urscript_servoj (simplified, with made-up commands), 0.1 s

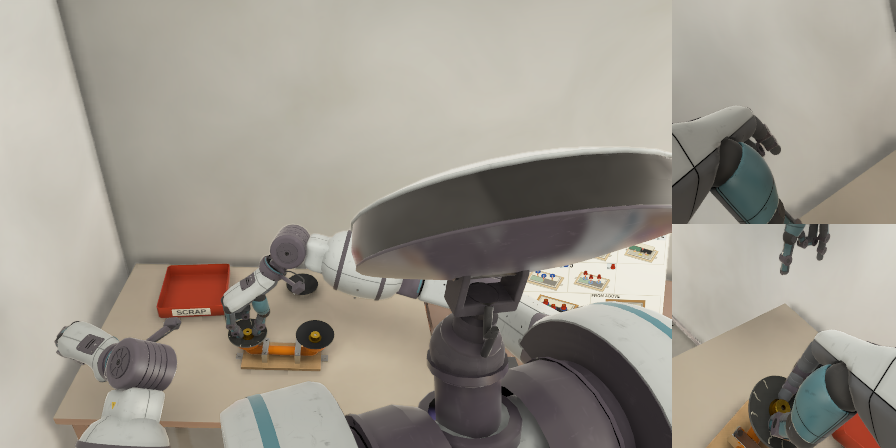R joints 79 21 -67 89 75 -65 -27, 688 131 96, 0 -1 -100, 10 99 -1, 8, tips 23 37 153, 23 76 155, 9 55 85. L joints 21 33 2 131 -16 -86 65, 621 455 192, 46 20 -86, -50 -74 -44, 72, tips 21 5 153, 22 -121 154, 8 -54 93. Torso joints 491. Base. Camera -144 243 980, 77 -30 -57, -34 -94 4
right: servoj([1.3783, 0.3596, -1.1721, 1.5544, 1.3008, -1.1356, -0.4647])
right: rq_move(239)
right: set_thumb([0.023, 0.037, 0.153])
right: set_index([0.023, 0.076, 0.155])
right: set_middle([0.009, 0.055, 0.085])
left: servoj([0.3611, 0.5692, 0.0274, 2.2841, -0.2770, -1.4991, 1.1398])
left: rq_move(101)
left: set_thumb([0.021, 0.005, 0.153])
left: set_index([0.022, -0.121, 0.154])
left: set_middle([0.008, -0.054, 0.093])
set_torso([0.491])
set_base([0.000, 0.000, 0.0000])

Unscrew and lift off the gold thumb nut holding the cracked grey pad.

right: servoj([1.4087, 0.3080, -1.1677, 1.4276, 1.4993, -1.2501, -0.8413])
right: rq_move(255)
right: set_thumb([0.021, 0.045, 0.151])
right: set_index([0.025, 0.067, 0.152])
right: set_middle([0.009, 0.055, 0.084])
left: servoj([0.3611, 0.5694, 0.0282, 2.2850, -0.2758, -1.4991, 1.1395])
set_base([0.000, 0.000, -0.0002])
